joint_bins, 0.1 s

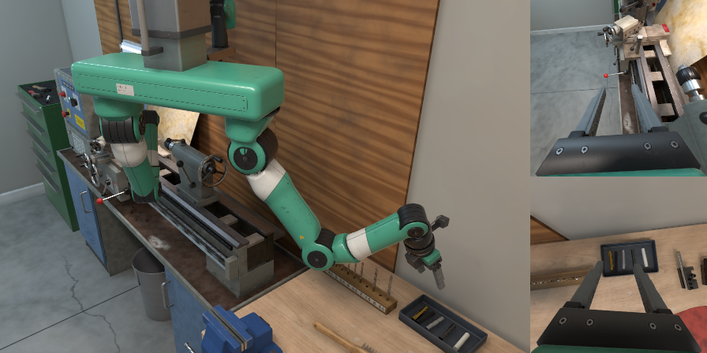R joints 83 29 101 -157 109 -33, 148 -636 184, 41 -25 -88, -60 -80 -5, 56. L joints 27 20 134 151 107 18, 320 490 289, 34 69 -64, 91 -42 2, 48. Torso joints 485. Base. Camera -825 -629 919, 80 39 -45, 43 -90 0

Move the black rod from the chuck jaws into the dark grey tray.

done
